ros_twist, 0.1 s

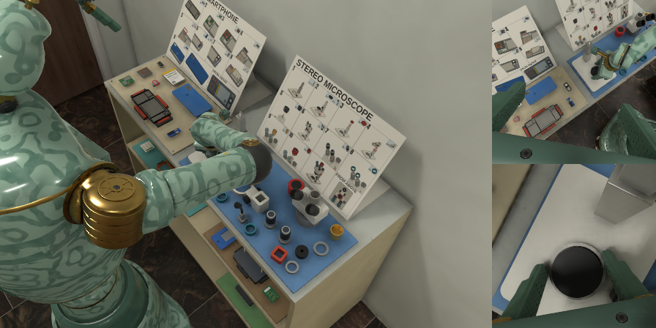R 516 -57 42, 32 13 -94, 44 -90 3, 67. L 453 175 496, 40 -46 -79, -85 -50 -14, 110. Base. Camera -123 -657 1139, 48 37 -80, 61 -79 0

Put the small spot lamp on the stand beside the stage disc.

right_twist: {linear: {x: -0.015, y: -0.012, z: 0.090}, angular: {x: 0.00, y: 0.00, z: 0.00}}
right_gripper: {position: 0.067}
left_twist: {linear: {x: 0.000, y: 0.000, z: 0.000}, angular: {x: 0.00, y: 0.00, z: 0.00}}
left_gripper: {position: 0.110}
cmd_vel: {linear: {x: 0.000, y: 0.000}, angular: {z: 0.00}}
